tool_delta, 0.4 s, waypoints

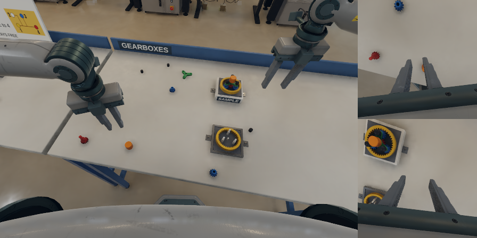R 350 427 423, 0 100 0, 100 0 -2, 60. L -219 475 279, 1 100 0, 96 -1 26, 28. Base. Camera 565, 0 84 54, 100 0 0

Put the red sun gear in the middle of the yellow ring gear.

R500499500500500500500 L517359518500500491500
